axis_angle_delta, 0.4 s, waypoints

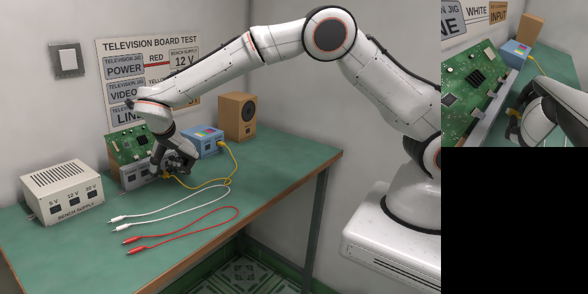R 709 244 30, 28 19 -94, -6 -98 -21, 3, tips 25 48 155, 26 82 156, 9 63 95, -14 59 85, -31 58 77. Base. Camera 45 789 508, 57 -71 -41, -78 -63 0

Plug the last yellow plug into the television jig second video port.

position: -1.7 0.1 -2.4; rotation: 0.99 0.07 -0.07 3.4; gripper: 0.0; thumb: 0.0 0.3 -0.2; index: 0.0 -0.3 -0.1; middle: 0.0 0.1 -0.2; ring: 0.0 0.1 -0.3; little: 0.0 0.0 -0.2
base: 0.0 0.0 0.0
